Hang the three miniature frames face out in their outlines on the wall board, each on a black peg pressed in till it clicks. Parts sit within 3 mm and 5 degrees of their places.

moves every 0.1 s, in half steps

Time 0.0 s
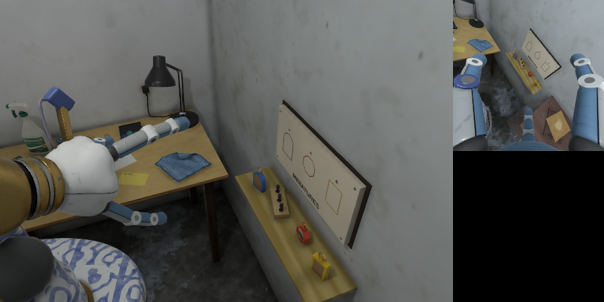C538 R471573339543547577585506448142t500418647i571541647m429541647e375545335

hold
B502505500
B507517500
B513530500
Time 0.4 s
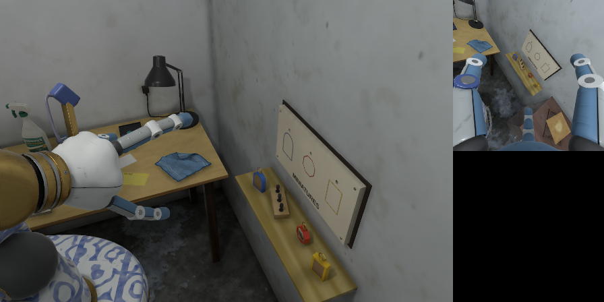C538 R472573344544547577585506448142t500418647i571541647m429541647e376545338

B517537500
B516535499
B510524499
hold
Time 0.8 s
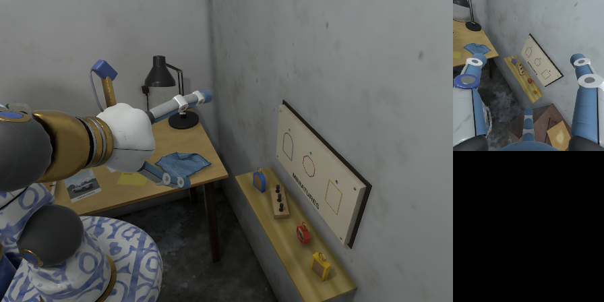C538 R478574358544547577585506448142t500418647i571541647m429541647e382545353

hold
hold
hold
hold
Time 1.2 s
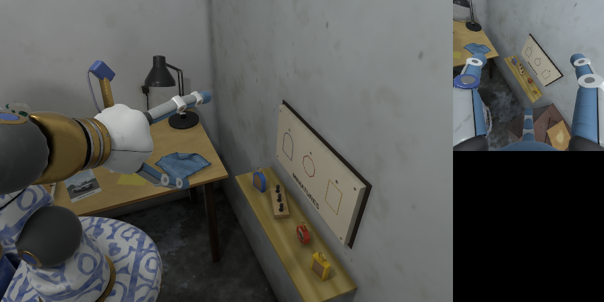C538 R477573357544547577585506448142t500418647i571541647m429541647e381545353

hold
hold
hold
R504510509496498499500t500504500i497498500m503498500
R510522519493498497500t500509500i492495500m508495500
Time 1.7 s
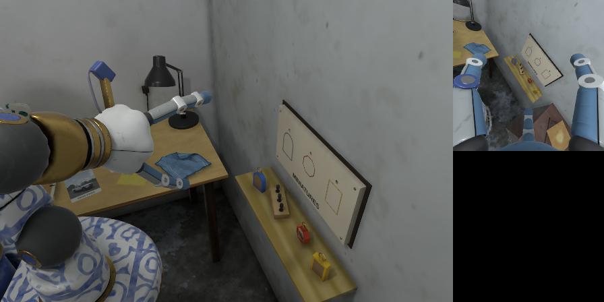C538 R477574358543548576586505449142t500419647i570540647m430540647e381545353

R516536532489496494500t500512500i490494500m510494500
R522548541484494493500t500510500i491495500m509495500
R528562552478492492500t500507500i491495500m509495500
R532572561475492488500t500505500i491495500m509495500
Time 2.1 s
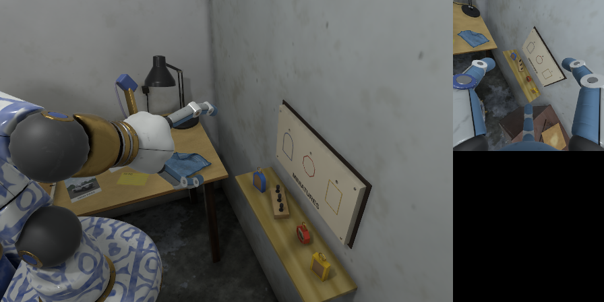C538 R482585366542554573588495453118t500433647i558533647m442533647e381545353

R532576565475492488500t500505500i491495500m509495500
R532576565473492489500t500506500i491495500m509495500
R534576565473490489500t500507500i491495500m509495500
R534578565473490489500t500508500i491495500m509495500
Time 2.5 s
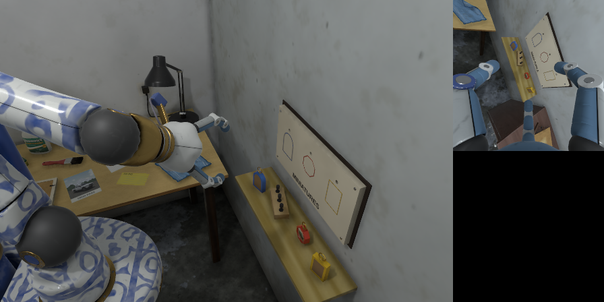C538 R489602381542564564590478462097t500440647i547527647m453527647e385544352

R534578565474490491500t500508500i490494500m510494500
R532578565474490491500t500508500i490494500m510494500
R535576567476488490500t500508500i490494500m510494500
R535578567476488490500t500508500i489494500m511494500
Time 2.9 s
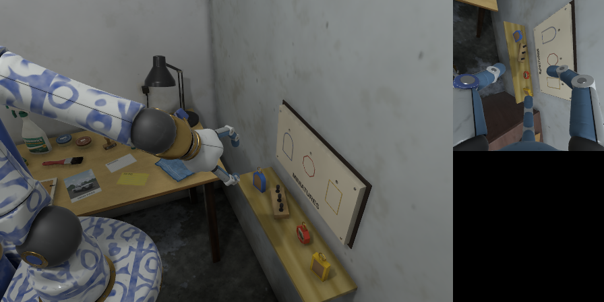C538 R497620395542572555591466475072t500450647i536521647m464521647e398540350

R534578565474488491500t500510500i489494500m511494500
R532578563474488491500t500512499i489493499m511493499
R532574561476488492500t500512499i489493499m511493499
R531570559477490494500t500513500i490494500m510494500
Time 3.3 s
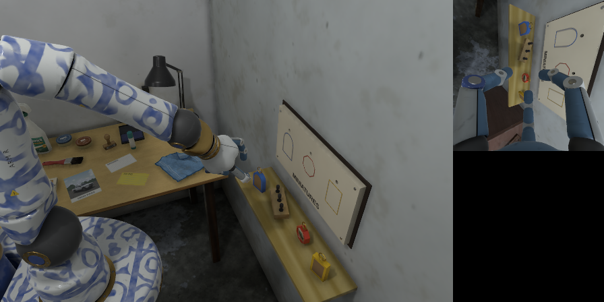C538 R504637408542579544590457492043t500463646i523513647m477513647e420539350

R531568559477490494500t500512500i496498500m504498500
R532568561478488492500t500512500i496498500m504498500
R532572563476486492500t500506500
R534574565475486495500t500507497i487492494m513492494
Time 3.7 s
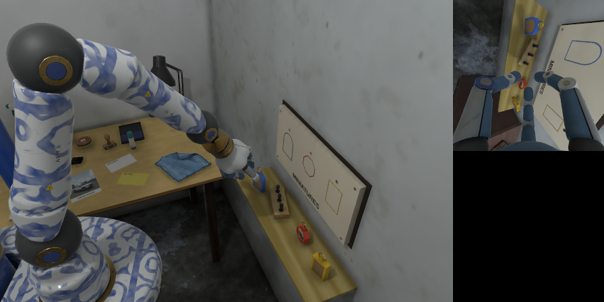C538 R510652422542584534588453508025t500477647i517510647m483510647e439544362

R536576564475486495500t500502500i499499500m501499500
R536576562475486495500t500503499i497499499m503499499
R533570557477488494500t500512495i487493492m513493492
R527560548480490493500t500500501i503502501m497502501
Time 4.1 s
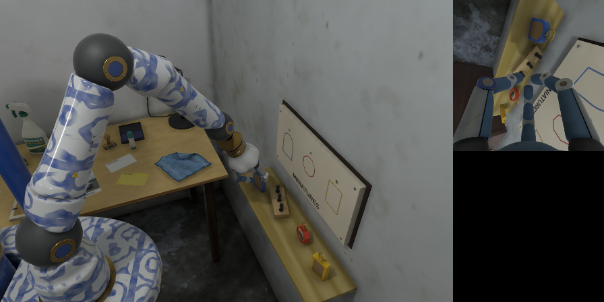C538 R518669436541588523585454526010t500483644i510506644m490506644e448556385

R521544537485492495500t500500501i500500501m500500501
R515530526489494498500t500496504i509506505m491506505
R509518515
Rt500499501
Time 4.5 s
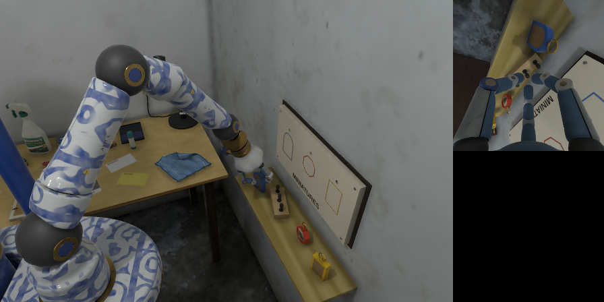C538 R521676442542589517583455533017t500482647i514508646m486508646e450563394

R502500500500500498500
hold
hold
R507506505499500504500
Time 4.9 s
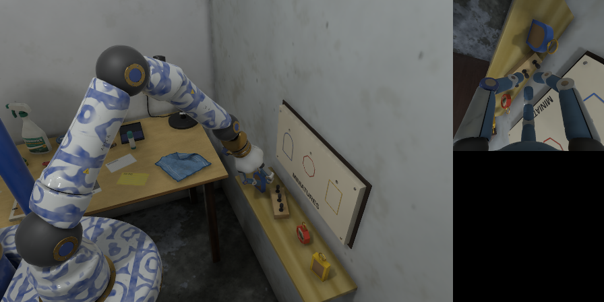C538 R521676442542589517582454534020t500482647i516509647m484509647e450564394

R516512511498500509500
R529518515496500511500
R536522518494500513500
R536526520495500515500
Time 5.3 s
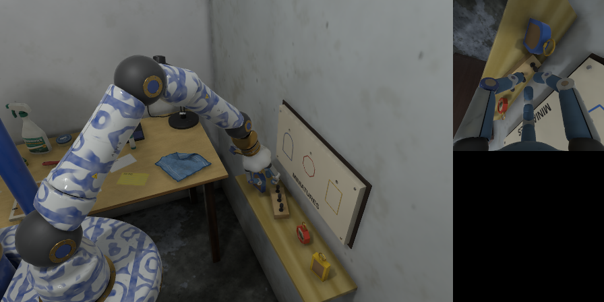C538 R526680445535593514586462535020t500482647i516509647m484509647e459570394

R534524520495500515500
R527518515496500513500
R518512509498500509500
R509506504
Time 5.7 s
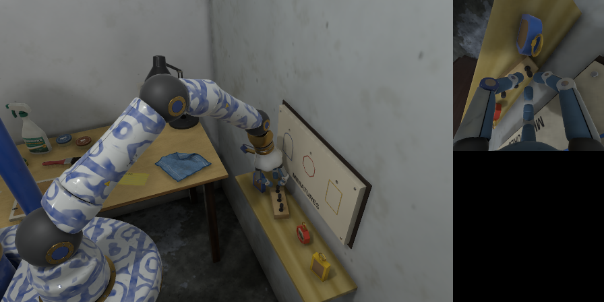C538 R532685448526596510589472536020t500482647i516509647m484509647e467579395

R502500502
hold
hold
R507512503
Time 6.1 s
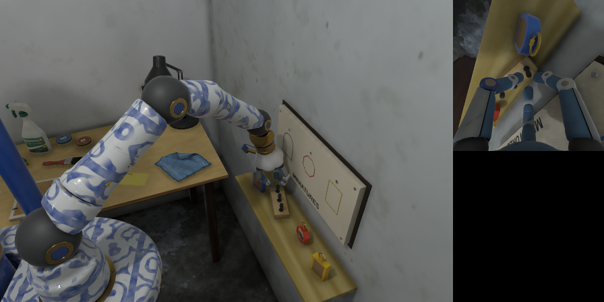C538 R533685448526596510589472536020t500482647i516509647m484509647e468580395

R513524504500498500500
R513530502
R508530501
R504528501
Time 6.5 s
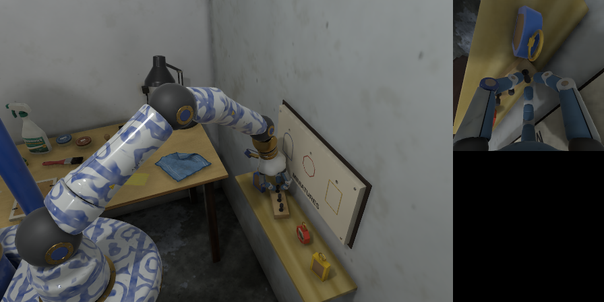C538 R535691449526596510589472537020t500482647i516509647m484509647e470585396

R500524500t500503500i497498500m503498500
R500514500t500506500i495497500m505497500
hold
Rt500505500i495497500m505497500
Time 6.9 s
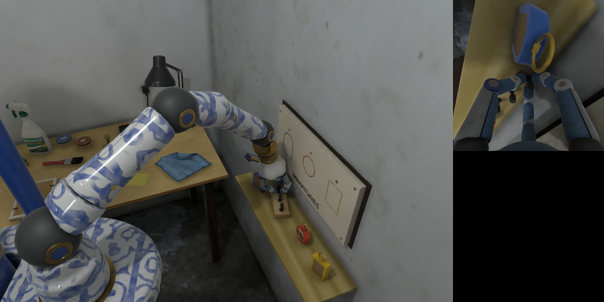C538 R535694449526596511589472537011t500487647i512507647m488507647e471587397

Rt500505500i495497500m505497500
Rt500505500i497498499m505497499
Rt500505500i499500499m501500499
Rt500507496i489494494m511494494
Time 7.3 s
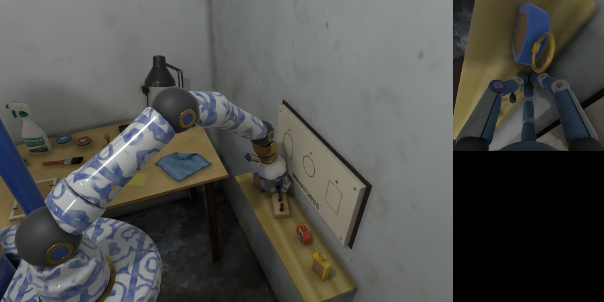C538 R535694449526596511589472537006t500491647i511506648m490506648e471587397

Rt500518488i473485481m526485481
Rt500528478i463478465m537478465
Rt500529476i462478461m537478461
R500498500t500528478
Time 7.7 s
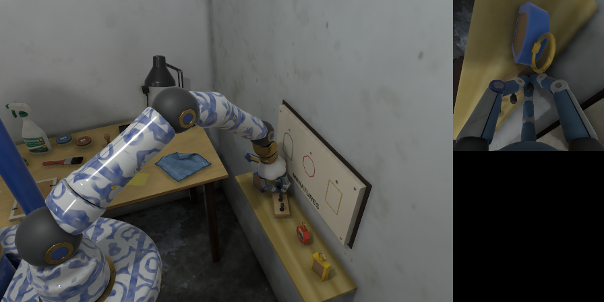C538 R535694449526596511589472537000t500494645i508505646m492504646e471587397

R500486500
R498472498
R489460494
R482452491
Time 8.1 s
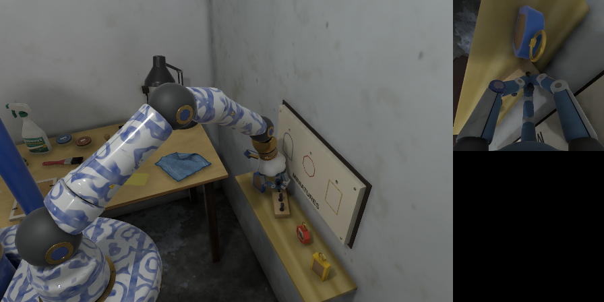C538 R534689448526596511589472537000t500494645i508505646m492504646e469583395

R490446477504500489500
R503444463510502478500
R510448453511502470500
R511454449512500465500
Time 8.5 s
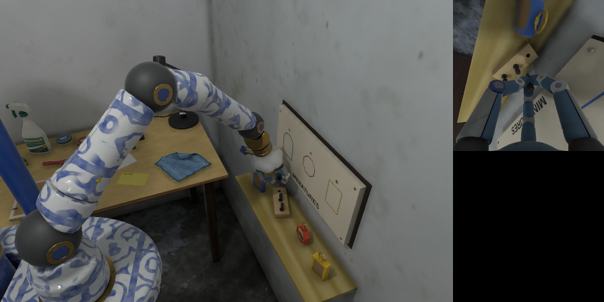C538 R534677441540590516584457534000t500494645i508505646m492504646e461569392

R511458447512500465500
R510460445514502465500
R512462447513502463500
R513460449513502463500i462479461m538479461
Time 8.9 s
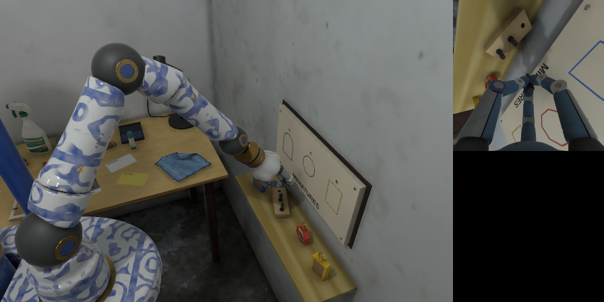C538 R537668430562575525569433528000t500494645i508505646m492504646e446562395

R513460449513502463500
R515462448511502463500
R515464448511502463500
R515464448513502461500
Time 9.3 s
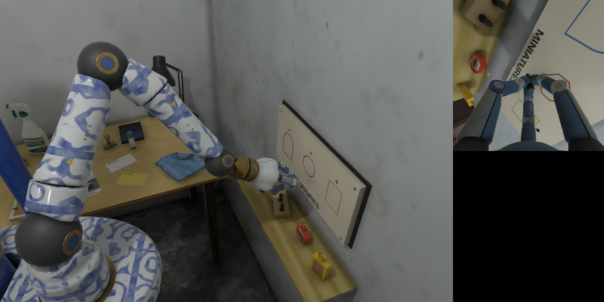C538 R540659419579553531549415519000t500494645i508505646m492504646e438565402

R514464446513500461500
R515466448513500461500
R517468448513502463500
R517468448513502463500
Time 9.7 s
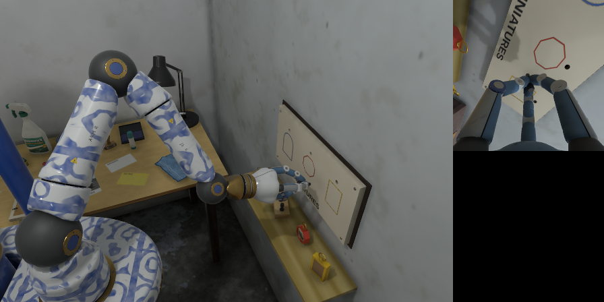C538 R544650407590525535524403509000t500494645i508505646m492504646e441571407

R514468446513502463500
R515470450511502463500
R514474457511500470500
R512480465509500474500
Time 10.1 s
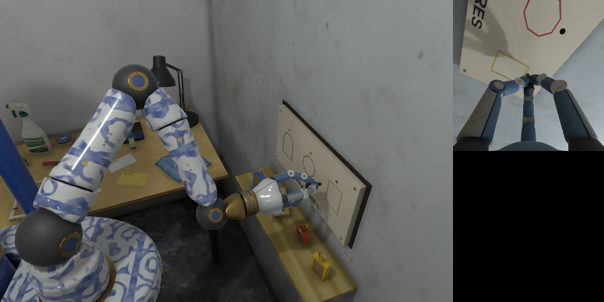C538 R547642396594499535499400500000t500494645i508505646m492504646e450580409

R507488474507500480500
R505492485504500487500
R504494491503502493500
hold
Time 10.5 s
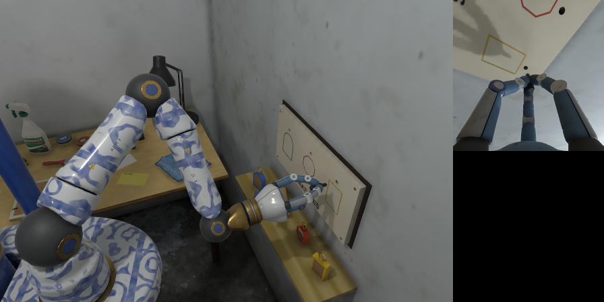C538 R548640392593488534489401496000t500494645i508505646m492504646e455585409

hold
R513504504502496498500
R526506507503494493500t500527479i462480461m538480461e521528502
R528504507e518528501
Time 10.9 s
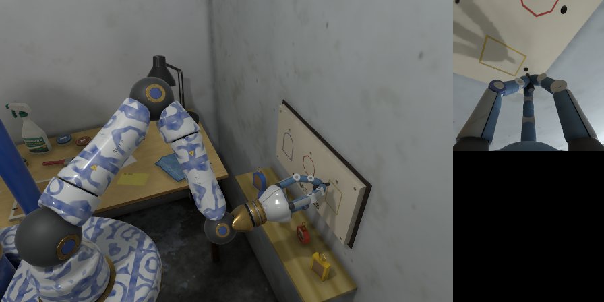C538 R551640393592485536486401495000t500494645i508505646m492505646e457588409

R524502508502496498500
R521502506
R521502506
R520500509
